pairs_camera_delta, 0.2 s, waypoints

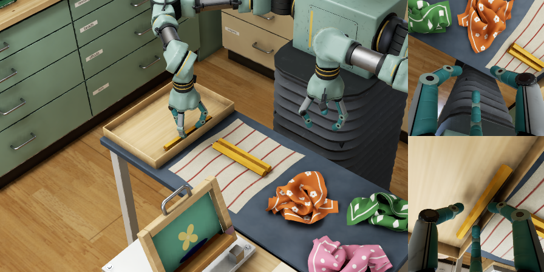R -52 -29 1971, 5 75 66, 71 44 -55, 52, tips 0 -34 147, 29 16 147, -29 17 147. L 314 -44 1722, 5 75 66, -95 23 -18, 60, tips 0 38 147, 33 -19 147, -32 -19 147. Base. Camera 1324, -5 -75 -66

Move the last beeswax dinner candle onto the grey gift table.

R: position x=+1 y=+4 z=+4 rotation rx=-0.1 ry=+0.0 rz=+0.0 grip=+1 thumb thumb_x=+0 thumb_y=+0 thumb_z=+0 index index_x=+0 index_y=+1 index_z=+0 middle middle_x=+0 middle_y=+0 middle_z=+0 | L: position x=+0 y=+0 z=+0 grip=+1 thumb thumb_x=+0 thumb_y=+0 thumb_z=+1 index index_x=+0 index_y=+0 index_z=+0 middle middle_x=+0 middle_y=+0 middle_z=+0 | base forward=+0 left=+0 turn_left=+0.0
